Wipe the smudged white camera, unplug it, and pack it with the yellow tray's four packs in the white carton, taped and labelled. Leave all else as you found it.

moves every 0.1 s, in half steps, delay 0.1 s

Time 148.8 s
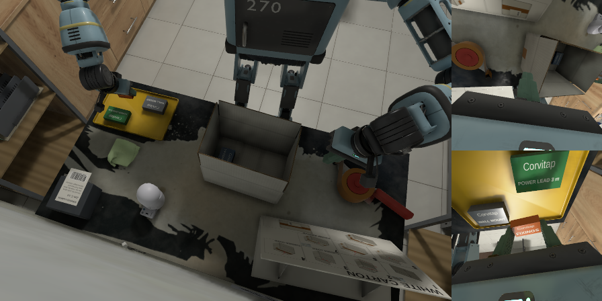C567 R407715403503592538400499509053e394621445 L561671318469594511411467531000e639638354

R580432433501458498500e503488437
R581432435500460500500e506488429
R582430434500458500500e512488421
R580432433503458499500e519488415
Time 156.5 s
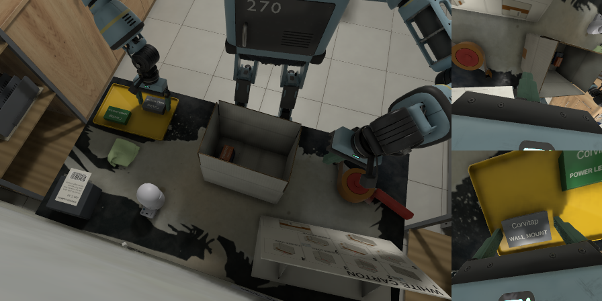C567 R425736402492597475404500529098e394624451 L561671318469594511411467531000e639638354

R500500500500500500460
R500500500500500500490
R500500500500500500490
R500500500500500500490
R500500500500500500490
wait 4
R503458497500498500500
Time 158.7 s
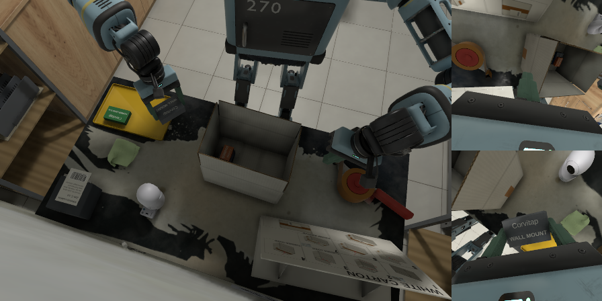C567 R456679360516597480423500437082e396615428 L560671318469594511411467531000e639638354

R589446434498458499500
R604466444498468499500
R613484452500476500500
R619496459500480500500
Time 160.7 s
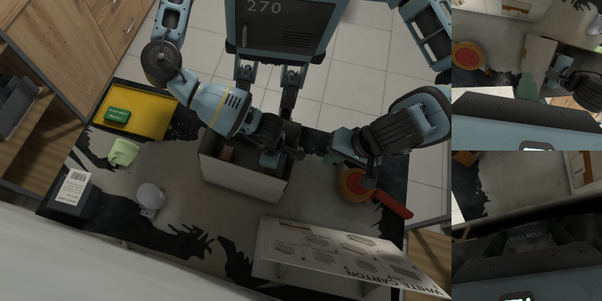C567 R536718330525597492468500405082e459640370 L561671318469594511411467531000e639638354

R499590502e525550514
R500568500
R500546500500500500521
R500524500
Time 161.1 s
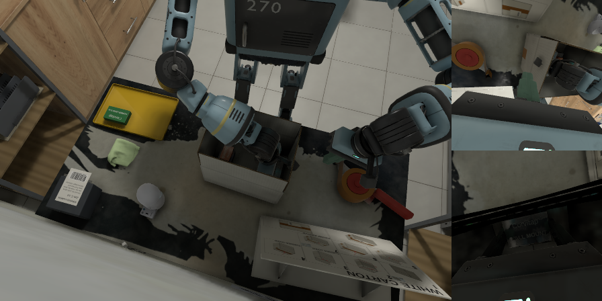C567 R536733330524597492467500405082e463648372 L561671318469594511411467531000e639638354

hold
hold
hold
hold
R500458500
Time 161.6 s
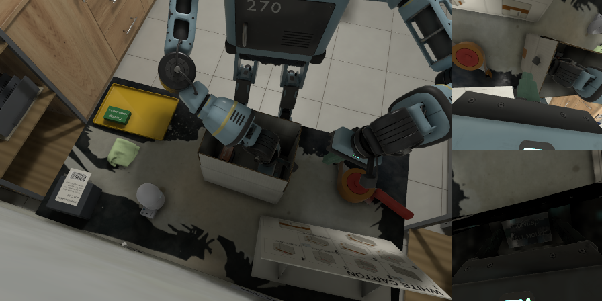C567 R536735330525597492468500405103e464649373 L561671318469594511411467531000e639638354

R500416500
R498392499e469436481
R497386501
R500378500
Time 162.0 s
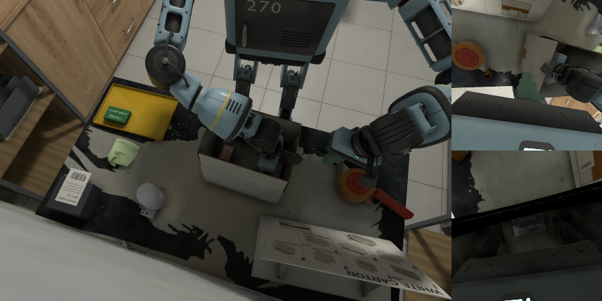C567 R536716330525597491468500405103e459641370 L560671318469594511411467531000e639638354

R501376498
R501376498e486430492
R500378500e488428493
R487382506e478434500
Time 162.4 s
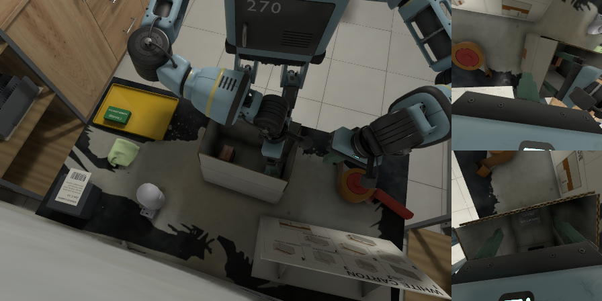C567 R536685330525596491468500405103e453622368 L561671318469594511411467531000e639638354

R470400512e464446509
R433436523e434464525
R399478537e405486544
R384498542e394500557
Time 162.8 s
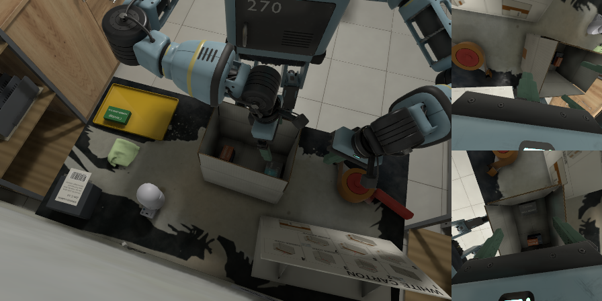C567 R522671335525597491467500405103e439614373 L561671318469594511411467531000e639638354

R384500542e399500565
R384504544e404502574
R386502543e409502582
R384506544502502501500e417502590
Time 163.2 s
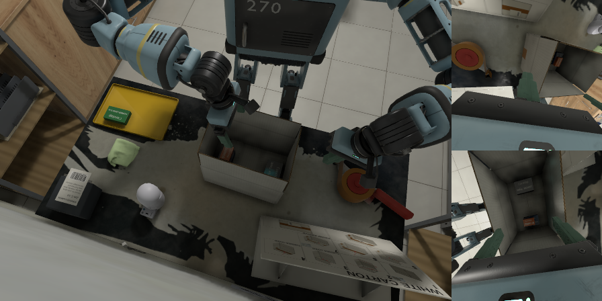C567 R496671344525596491468500405103e417614390 L561671318469594511411467531000e639638354

R384510544502506501507
R390526545503522503500
R396544545505536504500
R398552546505544504500
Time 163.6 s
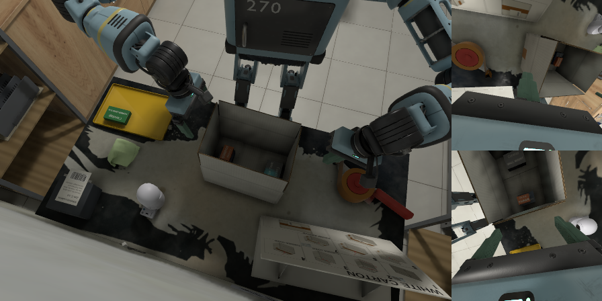C567 R474675353522597490457500410110e405615406 L560671318469594511411467531000e639638354

R398554546504548506500
R398556546504550506500
R401556545503550503500
R401556545501550503500
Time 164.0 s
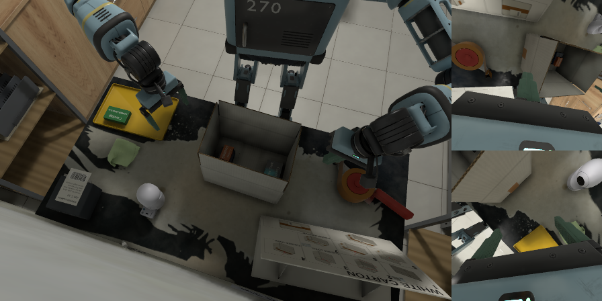C567 R448689364514598485423501436110e395619433 L561671318469594511411467531000e639638354

R400556546500550504500
R400556546499550504500
R401554545497550501500
R399554544497550501500
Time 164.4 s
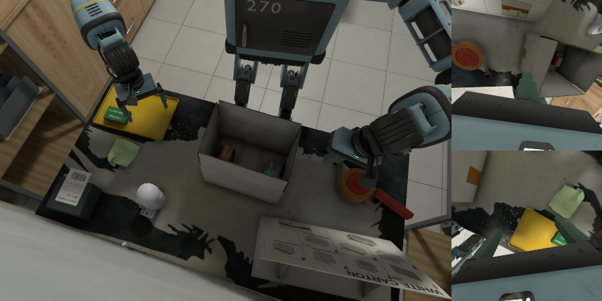C567 R426701374506598480405500470110e394619451 L561671318469594511411467531000e639638354

R399554544497548501500
R401554545496548500500
R398556546496550500500
R398556546494550500500
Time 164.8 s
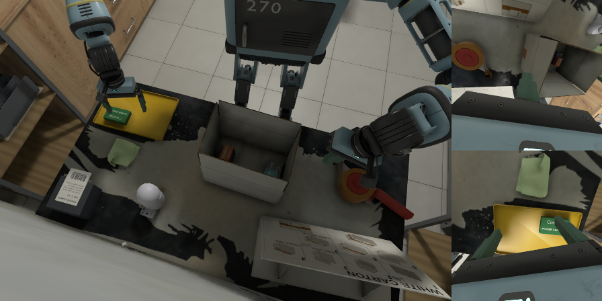C567 R403714384498597477400499507110e395617460 L561671318469594511411467531000e639638354

R406552542494546500500
R442530527496528500500
R482508508
hold
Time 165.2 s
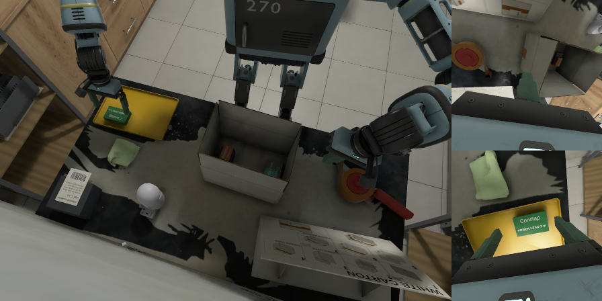C567 R390721390493597475404501529110e395617462 L560671318469594511411467531000e639638354

hold
hold
hold
R499528504
R497554507
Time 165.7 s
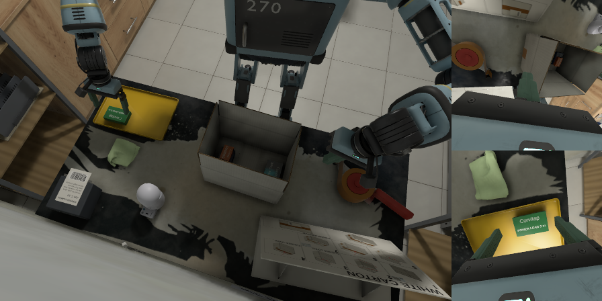C567 R390721390493596475404500529110e395617461 L561671318469594511411467531000e639638354

R495560507502500501500
R496552505
R497542503
R497530503
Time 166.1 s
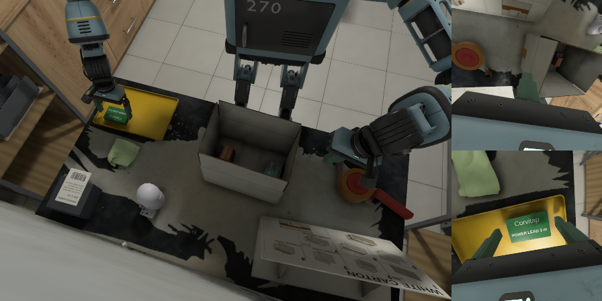C567 R389734391493597476404500529110e394622454 L560671318469594511411467531000e639638354

R499516502
hold
hold
R500500500500500500460
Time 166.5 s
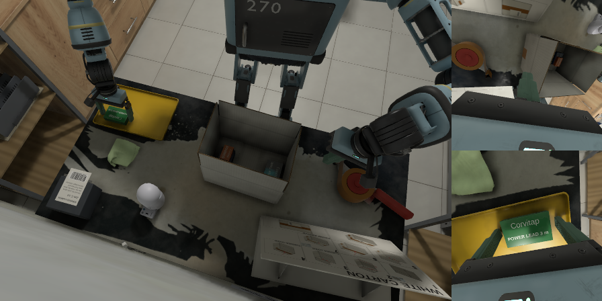C567 R389737391493597476404500529110e394623453 L561671318469594511411467531000e639638354

R500500500500500500460
R500500500500500500460
R500500500500500500460
R500500500500500500490
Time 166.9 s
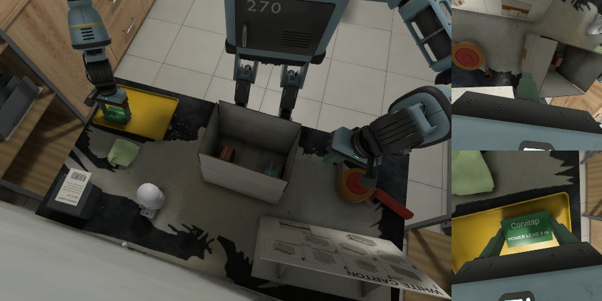C567 R389737392493597476404500529087e394623453 L561671318469594511411467531000e639638354

R500500500500500500490
R500500500500500500490
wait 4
R505460498
R514420491500494500500
R544410476500480500500
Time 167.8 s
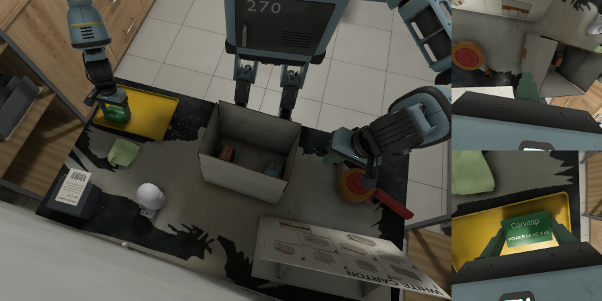C567 R389734391493597476404500529087e394622455 L560671318469594511411467531000e639638354

R574420460500468500500
R588428451500462500500
R592432448500458500500
R593432449501458498500
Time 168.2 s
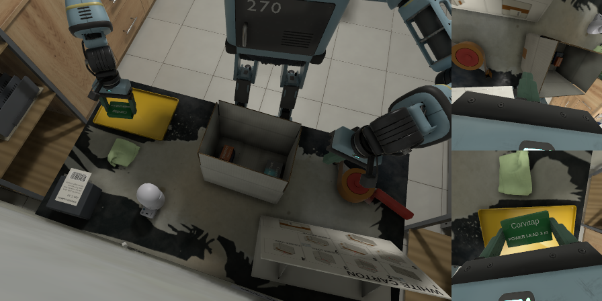C567 R406713382498597474400499503087e395617459 L561671318469594511411467531000e639638354

R595432450501458498500
R595434450500458500500
R593434451500458500500
R593432451501458498500e500508435
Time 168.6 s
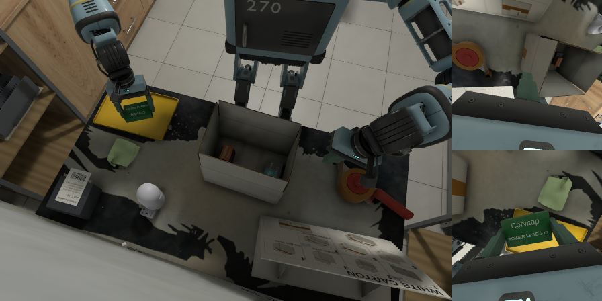C567 R427698371507597475404499471087e394619450 L561671318469594511411467531000e639638354

R593432449501458498500e502504423
R593434449500460500500e506500414
R595436451500460500500e511498407
R596438452501460498500e519496402
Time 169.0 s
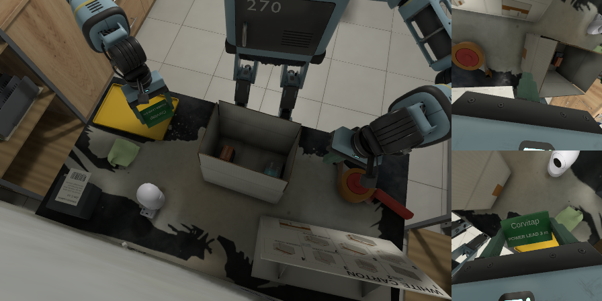C567 R448683360514597479418500443087e396620431 L560671318469594511411467531000e639638354

R600446454501462498500e528494397
R606458454498468499500
R612476456500472500500
R616486458500478500500
